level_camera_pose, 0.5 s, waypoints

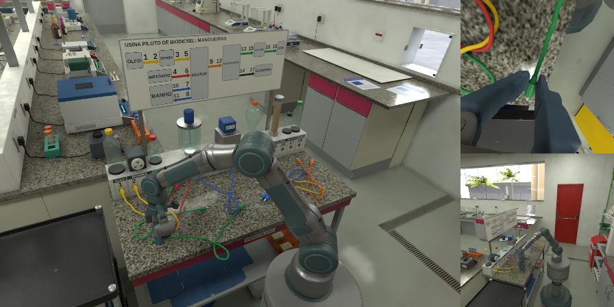R -227 893 739, 0 98 -18, 39 -17 -90, 15. Base. Camera 962, 2 55 83, 100 -4 0
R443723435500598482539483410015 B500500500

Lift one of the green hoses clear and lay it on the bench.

R435737430502598482541482410000
